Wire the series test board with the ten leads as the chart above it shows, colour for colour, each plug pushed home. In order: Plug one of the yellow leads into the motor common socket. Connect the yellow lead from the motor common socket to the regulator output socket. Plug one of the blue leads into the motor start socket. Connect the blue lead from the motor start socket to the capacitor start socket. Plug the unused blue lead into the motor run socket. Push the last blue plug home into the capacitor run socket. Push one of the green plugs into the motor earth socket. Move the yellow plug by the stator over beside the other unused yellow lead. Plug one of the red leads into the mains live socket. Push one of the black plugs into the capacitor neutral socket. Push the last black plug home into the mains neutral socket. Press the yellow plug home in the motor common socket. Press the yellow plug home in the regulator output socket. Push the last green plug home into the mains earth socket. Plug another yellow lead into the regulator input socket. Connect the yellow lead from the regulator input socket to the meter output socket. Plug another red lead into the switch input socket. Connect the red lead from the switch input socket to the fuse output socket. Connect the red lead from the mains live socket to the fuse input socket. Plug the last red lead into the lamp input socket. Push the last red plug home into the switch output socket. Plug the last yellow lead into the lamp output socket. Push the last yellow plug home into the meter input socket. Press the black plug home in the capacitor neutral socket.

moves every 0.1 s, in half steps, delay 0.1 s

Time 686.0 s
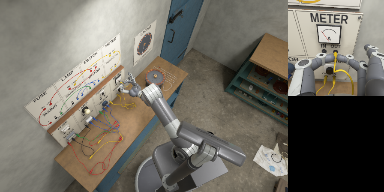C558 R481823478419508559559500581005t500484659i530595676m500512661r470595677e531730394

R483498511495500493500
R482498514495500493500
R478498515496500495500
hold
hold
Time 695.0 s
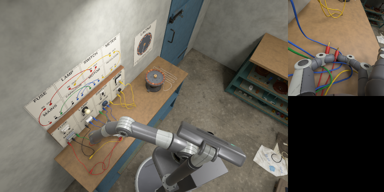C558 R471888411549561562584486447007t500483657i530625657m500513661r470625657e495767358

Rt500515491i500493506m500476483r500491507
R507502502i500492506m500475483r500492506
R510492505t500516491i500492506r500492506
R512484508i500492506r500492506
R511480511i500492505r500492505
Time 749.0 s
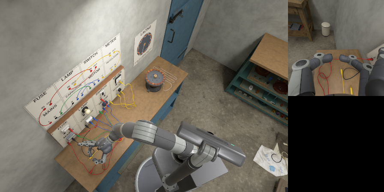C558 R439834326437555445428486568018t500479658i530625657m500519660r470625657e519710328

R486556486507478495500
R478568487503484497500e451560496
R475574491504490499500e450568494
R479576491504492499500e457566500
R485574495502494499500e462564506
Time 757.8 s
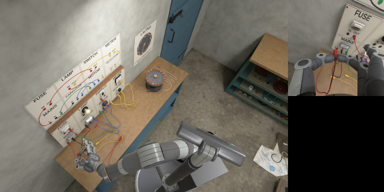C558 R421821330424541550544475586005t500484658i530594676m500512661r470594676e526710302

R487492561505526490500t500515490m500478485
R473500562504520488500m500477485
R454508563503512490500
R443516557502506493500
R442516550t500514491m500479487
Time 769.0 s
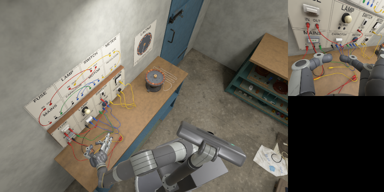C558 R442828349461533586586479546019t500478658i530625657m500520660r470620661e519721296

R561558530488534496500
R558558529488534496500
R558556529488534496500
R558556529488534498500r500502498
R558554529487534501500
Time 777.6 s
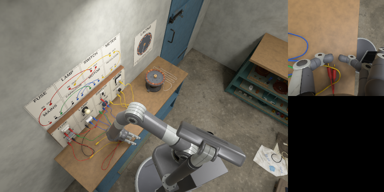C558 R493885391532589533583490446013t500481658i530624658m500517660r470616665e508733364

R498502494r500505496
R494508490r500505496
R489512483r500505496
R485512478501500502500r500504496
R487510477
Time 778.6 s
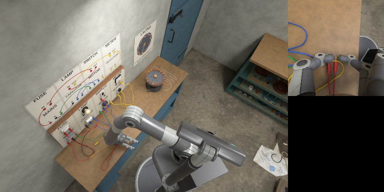C558 R489889385532589534583491446012t500481657i530624658m500517660r470624657e505736360

hold
Rt500499502
Rt500503501m500496500
Rt500504501m500495500
Rt500504501m500495500
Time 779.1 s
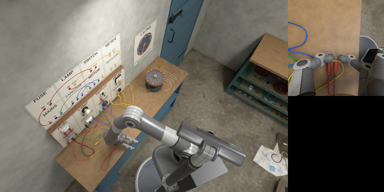C558 R489889385531589534583491445011t500482657i530624658m500516660r470624657e505736360

Rt500504501m500495500
Rm500495500
Rt500503501m500495500
Rt500503501m500495500
R503500503t500504500m500494499
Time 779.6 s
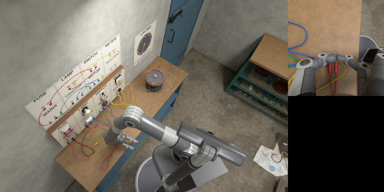C558 R489889385531589534583491446000t500488658i530624658m500509661r470624657e505736360

R505498507t500504500m500494499
R510496513t500505499
R515496518t500505499
R520496522t500501498m500496497
R522498524t500505496i500499500m500489493r500498502
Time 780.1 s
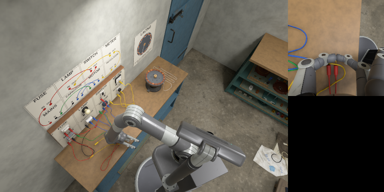C558 R491888387532589534583491446000t500490659i530624658m500508663r470624657e506735361

R522500524t500510493i500496503m500481488r500494505
R520498524t500508495i500492507m500488492r500493506
R518498519t500504497i500488509m500494495r500492506
R513500512t500501498i500492506m500498497r500492506
R507500506t500500499i500499500m500499498r500492506
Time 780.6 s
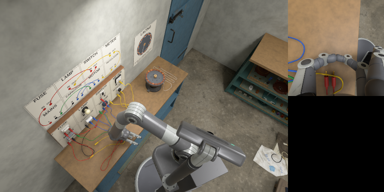C558 R496888393531589534583491446000t500490658i530614666m500508661r470618663e508734365

R501500504i500505496m500498498r500493505
Rt500501499r500496503
Ri500507495m500497498r500499501
Rr500501499
hold
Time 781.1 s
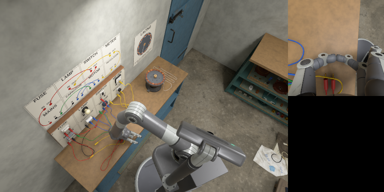C558 R497888394532589534583491446000t500489657i530611668m500509661r470609669e508734365

R500498500t500501499m500498498r500501499
R499492498t500498500i500503497m500501499r500505497
R498484494t500492500i500505496m500508500r500510493
R494474490501500497500t500488501i500509492m500511500r500513490
R489466487503498497500r500510492
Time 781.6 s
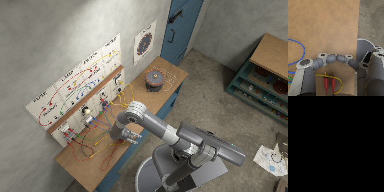C558 R497886394532589534583491446001t500487657i530615665m500511660r470615665e509732365

R478468483510494492500t500495500i500505496
R470476479516492487500i500505496
R461486477521490483500
R456492476524490480500m500499500
R458496476526490479500t500501500
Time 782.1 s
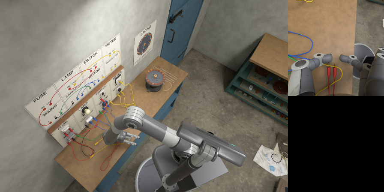C558 R490879389537581545586489450019t500478657i530623658m500520660r470624657e505733355

R462500474525490482500i500502498
R468506472522490485500m500499500
R474512472519494488500
R478516472513496490500
R482516475510496492500e484546476
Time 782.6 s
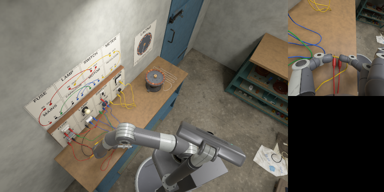C558 R480879382544563564587486454017t500479657i530623659m500519660r470624657e496748338

R489512483509498494500e491534493
R494508490e494522502
R498504494e498508501
Re500500500
hold
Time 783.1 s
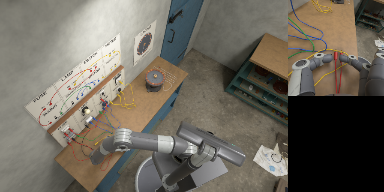C558 R477882378546557568587484454017t500479657i530623659m500519660r470624657e494756335

R500500500502500499500
hold
R500500500
hold
R501506497501500502500
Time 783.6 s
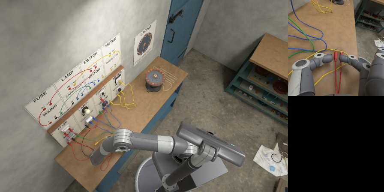C558 R477882378546557568587484454017t500479657i530623659m500519660r470624657e493756335

R502514493501500504500
R504520488502500506500
R505524490502498506500
R503522497
R503516503
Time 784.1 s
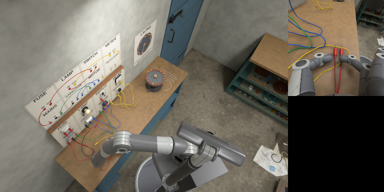C558 R478887375543557570588488454017t500479657i530623659m500519660r470624657e493759333

R503512507
R506506510
R507502512
R507502512
R506502510
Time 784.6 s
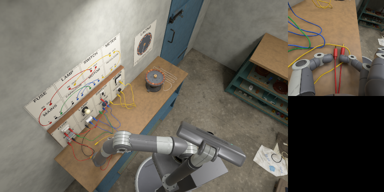C558 R479889378543557570588488454016t500479657i530623659m500518660r470624657e492761334

R506502509
Rm500501501
hold
hold
hold
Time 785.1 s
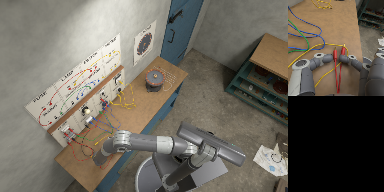C558 R480889379543557570588488454016t500479657i530623659m500518660r470624657e493760335

hold
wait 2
Ri500502498
Rt500505501m500496501
hold
Rt500505500m500496500
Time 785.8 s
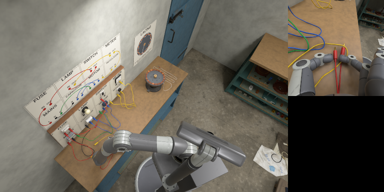C558 R480889379543557570588488454012t500481658i530622660m500516660r470624657e493760335

Rt500504499m500495500
Rt500504500
Rt500499499m500500501
Rt500506496i500501499m500490495r500498502
Rt500512492i500497502m500481488r500495505
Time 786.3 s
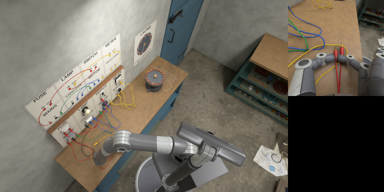C558 R480889379543557570588488455006t500484658i530622660m500513660r470624657e493760335

Rt500516490i500494505m500476484r500491508
Ri500493506r500492507
R499496498i500494504m500475484r500492506
R498490494t500516490i500495503r500493505
R495484493t500515491i500495503m500477486r500495504
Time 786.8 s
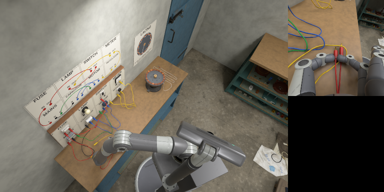C558 R480888379543557570588488455005t500484658i530611668m500512660r470611668e493760335

R494482491t500512493i500492505m500482490r500497502
R498486494t500509495i500492505m500487493
R499494498i500493504
hold
hold
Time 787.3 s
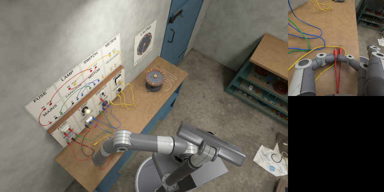C558 R479885377543557570588488455005t500484659i530601674m500512661r470606671e493757334

R499492496501500502500
R495484493503498503500
R492470486504492505500
R489460478507488508500
R485450474508486510500
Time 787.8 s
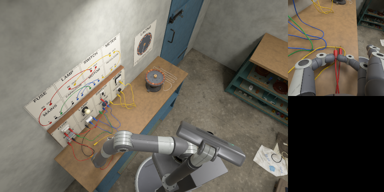C558 R477881375538557573590492458005t500484659i530600674m500512661r470606671e494754331

R485448472509486507500i500499500m500486492
R484446470510482505500m500487493
R482444466512476502500i500498501m500486492
R481442462511470500500i500497501m500487493
R480442460512468497500
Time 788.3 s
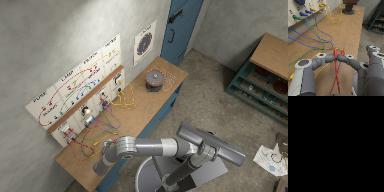C558 R472865367520552583597501476005t500484659i530598675m500512661r470606671e499742320

R482442460512466497500e525464460
R481444458513466499500t500510494i500498501m500485491
R481446458513466499500t500512493m500482489
R481450458513466499500t500510494m500485491
R482456460512466502500t500509495i500499500m500487493
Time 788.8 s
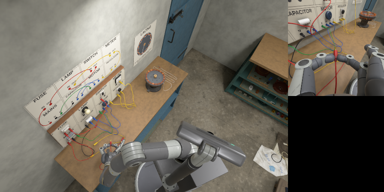C558 R466849355492542590600500509005t500484659i530595676m500512661r470606671e507730308

R482460460510466503500
R482462460510464503500t500509494m500486491
R482464460510464505500t500508495m500487493
R481464458510464505500
R482464460510464505500
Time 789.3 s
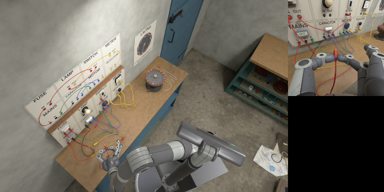C558 R460838344460533586591501542005t500484659i530594676m500512661r470606671e515723300

R482464460509464505500e522478491
R482464460509464505500e520478496
R483464462507464506500
R482466460507464508500t500510494i500501500m500485491
R482464460507466508500i500500501
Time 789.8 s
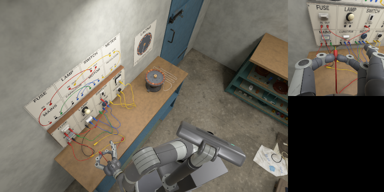C558 R455828332431524569571501571005t500484659i530594676m500512661r470606671e522716298

R483464462507466508500
R480464460506464509500i500498500
R482466460503464507500i500500499
R482468460503464507500t500512493m500482489
R480470460504464509500t500513492m500480487
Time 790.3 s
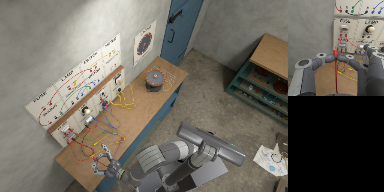C558 R449818320411515543543501590005t500484659i530593677m500512661r470606671e527711298

R479470459504464509500t500515490m500478485
R479468459504464509500t500516489m500476483
R480468460501464508500t500517489m500475482
R480468460501464508500
R479468459501464508500
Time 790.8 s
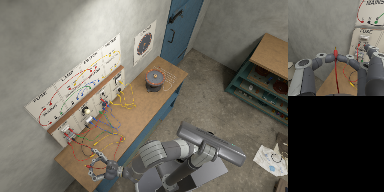C558 R443809307401507511511501599005t500484659i530595676m500512661r470607671e528708303

R478470459499464509500
R478470461499462509500
R478470461499464509500
R478470459499468509500
R478474459498470507500
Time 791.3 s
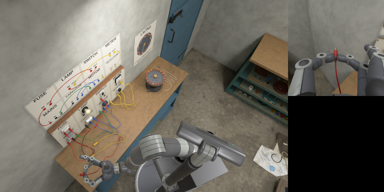C558 R437801294403499477477500597005t500485659i530595676m500512661r470607671e528706310

R478480461500474504500e497502503
R479486463499480503500
R480488460499482503500t500515489i500499501m500476484
R480488460499484503500t500512492i500497502m500481488r500499501
R478488461499484503500t500511492i500498501m500482489
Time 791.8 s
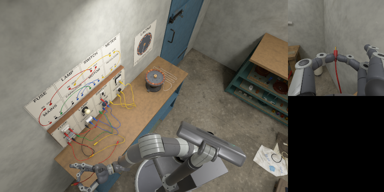C558 R432796282410495457457500590005t500484659i530594676m500512661r470607671e526706311

R480490460501484502500t500513491m500480487r500501499
R482490460500484500500t500511492m500482489r500501499
R482490460498484501500t500513491i500501499m500480487r500503498e496508491
R480488460499484503500t500514490i500502499m500478485e494510490
R480488460499484503500t500514491i500501500m500478486e491510493
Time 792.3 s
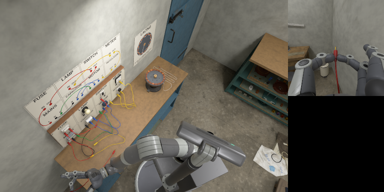C558 R427794271418493444444500583005t500484659i530593677m500512661r470603673e525708310

R483490462498484501500t500511492m500482489r500503498
R485492467500486500500t500511493i500499501m500483490
R489494477500490500500t500509494m500486492
R494496485500494500500m500487492
Rt500508494
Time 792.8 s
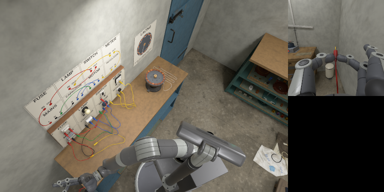C558 R422791261425491434434500575005t500484659i530593677m500512661r470604673e522711308

R501498497i500501499r500504498
hold
hold
Rr500500499
Rr500498501
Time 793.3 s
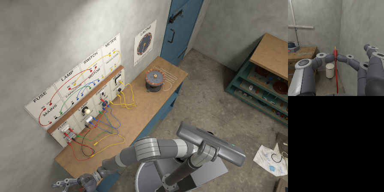C558 R422791261426492434433500575005t500484659i530594676m500512661r470607671e522711308

Rr500496502
Rr500494503
hold
Rr500495502
Rr500495502
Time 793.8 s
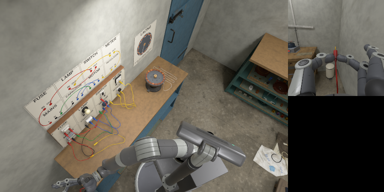C558 R422791261426492434433500575005t500484659i530594676m500512661r470600674e522711308

hold
Rr500497501
hold
R501500502
R501500513500504500500
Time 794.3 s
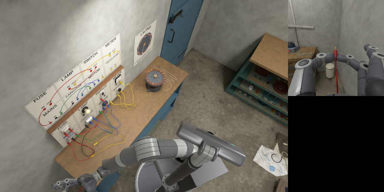C558 R422791261426492434433500575005t500484659i530594676m500512661r470595676e522711308

R499502526501510497500
R499504548504518494500e519484499
R500506565507524491500e527476498
R499508575508530488500t500509494m500486491e530474501
R497508585508534488500t500511493m500483490e531474503
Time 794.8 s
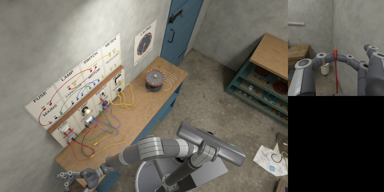C558 R422793273416498446446500584005t500484659i530594676m500512661r470595676e526708309

R498510587508534486500t500512492m500481488e529476504
R499510584505534485500t500514491m500479486e529476502
R503512585505534485500t500515490m500477484e528478500
R509514583505534485500t500517489m500475483e528482500
R518518579503536486500e529482497
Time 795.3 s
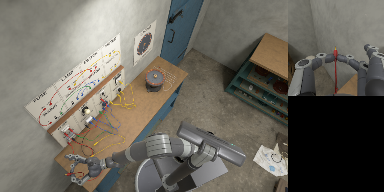C558 R421796298404512475475500597005t500484659i530594676m500512661r470595676e534701310

R527520575502536484500e526484496
R532522576500534485500e526484496
R534524575500534485500e520486507
R534524575500534485500e517488515
R534524575499534486500
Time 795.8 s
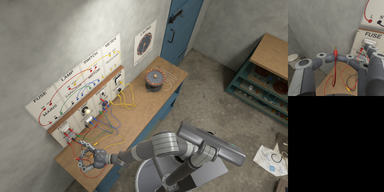C558 R429803320404526507507500600005t500484659i530594676m500512661r470595676e540697310

R534524575496536484500
R534524575496536484500
R530524576496534484500
R524526579494534485500
R519526583495532487500
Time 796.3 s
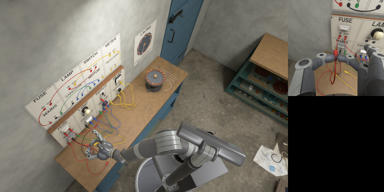C558 R438810342415540535538501592005t500484659i530594676m500512661r470595676e543695312

R516526586496530489500
R514526589496524491500
R509528589497518493500
R499526591498510494500t500515489m500477484r500499501e466516522
R488524589499506496500t500516489m500476484
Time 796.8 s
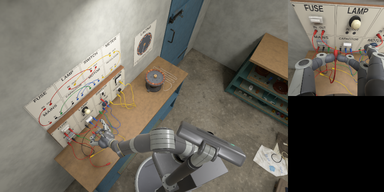C558 R441817366429548551558500581005t500484659i530594676m500512661r470595676e538697315

R477522584m500475483
R467518580
R462514568t500517488
R461512554
R461510539
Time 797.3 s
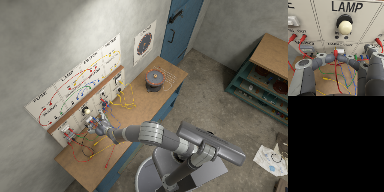C558 R433823388430550552560500580005t500484659i530594676m500512661r470594677e526704324

R464506529e477522511
R473504519e483516505
R485502510e491508506
R493500505t500516489m500476484e495504504
Rt500513492i500498501m500481489r500498501e498502501
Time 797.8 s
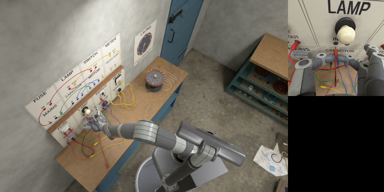C558 R425825394430550552560500580005t500484659i530594676m500512661r470594677e521709328

Rt500509494i500496502m500486492r500497501
Ri500498501r500499500
Ri500501500r500501499
Ri500502499
hold
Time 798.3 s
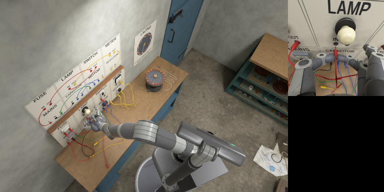C558 R425825394430550552559500580005t500484659i530593677m500512661r470592677e520709328

hold
hold
hold
hold
hold
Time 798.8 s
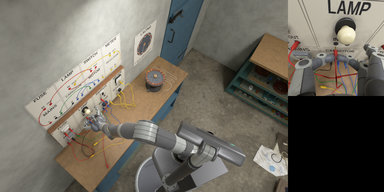C558 R425825394430550552559500580005t500484659i530593677m500512661r470593677e520709328

hold
hold
hold
R497500503
R494502507
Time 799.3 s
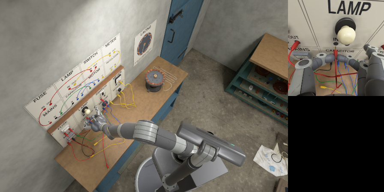C558 R425825394430550552559500580005t500484659i530593677m500512661r470593677e520709328

R492502507498502501500
R492500507
R491500506500500500500
R491500506
R492500507
